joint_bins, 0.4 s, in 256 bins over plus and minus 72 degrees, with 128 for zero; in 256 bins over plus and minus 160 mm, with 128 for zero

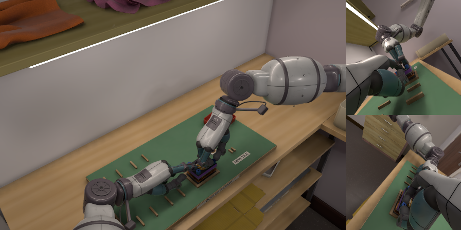R joints 74 42 -68 107 86 -63 -38, 590 -33 64, -1 -1 -100, -4 100 -1, 0, tips 26 44 132, 27 72 135, 9 56 78. L joints 49 42 -44 89 125 -60 -85, 623 92 24, -1 -61 -79, 0 79 -61, 0, tips 44 -96 117, 40 -136 150, 7 -50 80. Torso joints 502. Base. Camera 135 471 799, 61 -48 -63, -64 -77 -3

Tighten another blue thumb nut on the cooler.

126 132 127 136 109 136 160 0 128 128 128 128 128 128 128 128 128 128 128 128 128 128 128 128 0 128 128 128 128 128 128 128 128 128 128 128 128 128
